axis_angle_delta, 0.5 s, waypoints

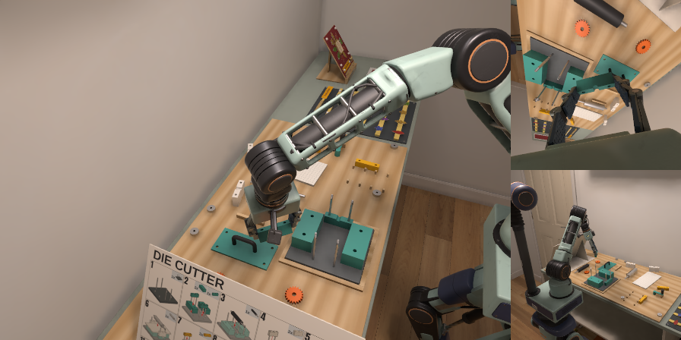R 558 183 1013, 13 -33 -94, 75 65 -12, 79. Base. Camera 338 681 1657, 35 -67 -65, -90 -43 -4

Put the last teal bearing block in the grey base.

position: -8.6 -4.3 0.2; rotation: -0.39 -0.28 -0.88 33.7; gripper: 6.9
base: 0.0 0.0 0.0
